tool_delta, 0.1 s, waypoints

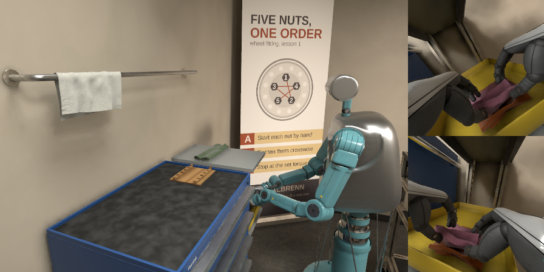R 250 789 1451, -44 76 -47, -88 -26 41, 31, tips 15 24 124, 21 70 125, 4 69 125. L 217 789 1380, -12 93 34, 88 26 -40, 32, tips 15 -23 124, 21 -70 125, 4 -69 125. Base. Camera 1439, 0 24 97, 100 1 0

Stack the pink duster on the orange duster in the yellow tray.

R501500499502500501499t500500501i500499500m500501500 L501501498497500500499t500500501i500500499m500499500 B499499500
